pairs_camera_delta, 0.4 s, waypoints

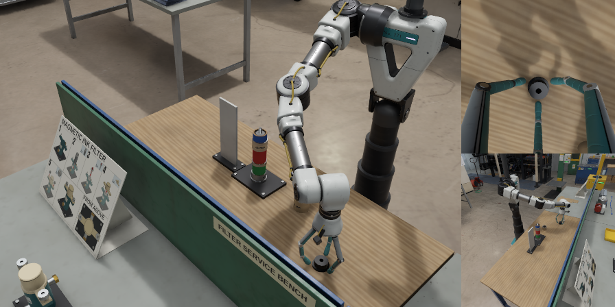R 272 324 1438, 1 80 61, -50 -52 69, 63, tips 0 -38 200, 32 19 199, -33 19 199. Base. Camera 1968, -1 -80 -60

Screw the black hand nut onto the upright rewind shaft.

position x=+0 y=+0 z=+0 grip=-24 thumb thumb_x=+0 thumb_y=+11 thumb_z=-1 index index_x=-9 index_y=-5 index_z=-1 middle middle_x=+10 middle_y=-6 middle_z=-1 | base forward=+0 left=+0 turn_left=+0.0
